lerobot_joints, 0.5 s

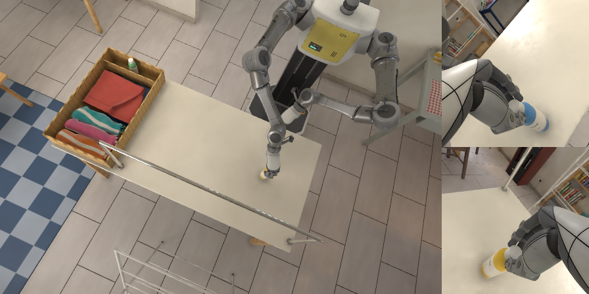R joints 90 29 -109 77 62 -31 65, 789 0 935, 0 0 -100, 90 44 0, 20, tips 16 34 134, 25 70 135, 7 72 135, -11 67 131. L joints 86 36 -107 126 28 -66 106, 522 -40 935, 0 0 -100, -91 41 0, 20, tips 16 -34 134, 25 -68 135, 7 -72 135, -11 -66 132. Torso joints 770. Base. Camera 1276 -209 2218, -35 -5 -93, -40 91 10
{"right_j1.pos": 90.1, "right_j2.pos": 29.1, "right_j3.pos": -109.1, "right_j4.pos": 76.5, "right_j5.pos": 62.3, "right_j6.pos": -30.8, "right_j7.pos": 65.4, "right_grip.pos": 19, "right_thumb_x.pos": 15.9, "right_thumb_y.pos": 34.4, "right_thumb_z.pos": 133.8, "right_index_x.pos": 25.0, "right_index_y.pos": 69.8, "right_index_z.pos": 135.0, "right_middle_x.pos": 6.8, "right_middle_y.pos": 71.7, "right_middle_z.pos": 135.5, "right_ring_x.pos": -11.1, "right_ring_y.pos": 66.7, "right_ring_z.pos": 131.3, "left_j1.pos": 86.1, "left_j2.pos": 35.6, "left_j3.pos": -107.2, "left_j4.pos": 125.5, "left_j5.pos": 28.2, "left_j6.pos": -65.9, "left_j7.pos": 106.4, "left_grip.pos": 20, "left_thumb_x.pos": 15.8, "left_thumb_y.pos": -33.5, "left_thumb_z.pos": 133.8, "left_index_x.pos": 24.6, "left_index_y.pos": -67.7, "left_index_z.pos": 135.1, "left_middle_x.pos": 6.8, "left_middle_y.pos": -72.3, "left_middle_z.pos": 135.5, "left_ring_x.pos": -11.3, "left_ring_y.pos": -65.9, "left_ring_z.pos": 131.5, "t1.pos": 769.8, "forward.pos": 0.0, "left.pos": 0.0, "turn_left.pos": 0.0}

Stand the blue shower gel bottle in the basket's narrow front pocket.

{"right_j1.pos": 91.0, "right_j2.pos": 29.8, "right_j3.pos": -108.8, "right_j4.pos": 77.6, "right_j5.pos": 63.2, "right_j6.pos": -31.4, "right_j7.pos": 64.9, "right_grip.pos": 5, "right_thumb_x.pos": 15.0, "right_thumb_y.pos": 51.6, "right_thumb_z.pos": 128.1, "right_index_x.pos": 23.8, "right_index_y.pos": 59.8, "right_index_z.pos": 131.8, "right_middle_x.pos": 6.7, "right_middle_y.pos": 65.8, "right_middle_z.pos": 133.8, "right_ring_x.pos": -11.2, "right_ring_y.pos": 67.2, "right_ring_z.pos": 131.3, "left_j1.pos": 87.1, "left_j2.pos": 36.2, "left_j3.pos": -106.5, "left_j4.pos": 126.6, "left_j5.pos": 29.5, "left_j6.pos": -66.3, "left_j7.pos": 106.1, "left_grip.pos": 5, "left_thumb_x.pos": 15.7, "left_thumb_y.pos": -43.4, "left_thumb_z.pos": 132.1, "left_index_x.pos": 24.7, "left_index_y.pos": -63.7, "left_index_z.pos": 134.1, "left_middle_x.pos": 5.9, "left_middle_y.pos": -67.1, "left_middle_z.pos": 134.2, "left_ring_x.pos": -11.3, "left_ring_y.pos": -64.9, "left_ring_z.pos": 131.5, "t1.pos": 769.9, "forward.pos": 0.1, "left.pos": 0.1, "turn_left.pos": 0.0}
